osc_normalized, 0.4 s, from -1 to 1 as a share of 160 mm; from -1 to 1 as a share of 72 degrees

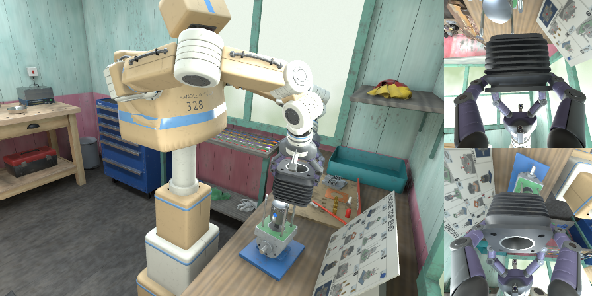R 477 -85 1190, -5 42 -91, -99 -12 0, 98, tips 0 -58 146, 0 56 147. L 470 -26 1188, 9 -78 -62, 99 12 0, 98, tips 0 57 147, 0 -57 147. Base. Camera 620 -760 1519, -46 81 -36, 85 52 6

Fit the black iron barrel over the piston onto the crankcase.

[-0.163, 0.101, 0.002, 0.005, 0.001, -0.121, -0.32, 0.000, 0.000, 0.000, 0.000, 0.000, 0.000, -0.095, 0.105, -0.003, 0.008, -0.002, -0.118, -0.30, 0.000, 0.000, 0.000, 0.000, 0.000, 0.000, 0.000, 0.000, 0.000]
